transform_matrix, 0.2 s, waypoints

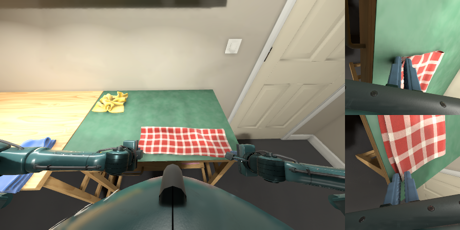R 365 -286 803, 59 -1 -80, 80 0 59, 9. L 384 168 802, 59 0 -81, 81 0 59, 7. Base. Head 0 45. Camera 110 0 1319, 71 0 -71, 0 -100 0
right matrix: 0.002 0.804 0.594 0.365 1.000 0.004 -0.008 -0.286 -0.009 0.594 -0.804 0.803; gripper: 0.009
left matrix: 0.001 0.806 0.591 0.384 1.000 -0.005 0.004 0.168 0.006 0.591 -0.806 0.802; gripper: 0.007
base: 0.000 0.000 0.000
head: 0.001 0.787

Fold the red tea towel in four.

right matrix: 0.000 0.879 0.477 0.365 1.000 0.004 -0.008 -0.287 -0.009 0.477 -0.879 0.803; gripper: 0.016
left matrix: 0.003 0.880 0.474 0.383 1.000 -0.007 0.008 0.168 0.010 0.474 -0.880 0.802; gripper: 0.014
head: 0.002 0.786
